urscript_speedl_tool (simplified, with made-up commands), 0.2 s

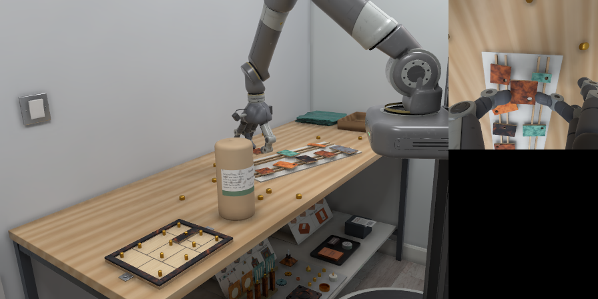R 98 435 1453, 1 100 0, -53 0 85, 42, tips 0 -34 158, 30 110 168, 0 32 160, -30 110 168. Base. Camera 510, -2 28 96, 100 5 0

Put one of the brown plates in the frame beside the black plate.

speedl(in_tool([0.284, -0.047, -0.002, 0.00, 0.00, 0.00]), a=5)
rq_move(210)
set_thumb([0.000, 0.000, 0.000])
set_index([0.000, 0.000, 0.000])
set_middle([0.000, 0.000, 0.000])
set_ring([0.000, 0.000, 0.000])
set_base([0.000, 0.000, 0.00])
